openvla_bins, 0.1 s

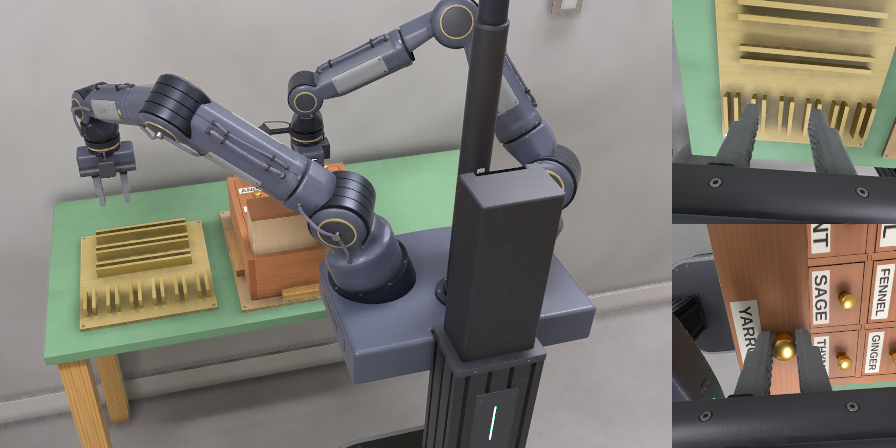R -58 -72 1646, 0 80 60, -24 -58 78, 18. L -467 -56 1663, 0 81 59, 97 -15 20, 40. Base. Camera 1147, 0 -81 -59

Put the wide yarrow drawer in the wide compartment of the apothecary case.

128 128 128 128 128 128 0 128 128 128 128 128 128 92 128 128 128
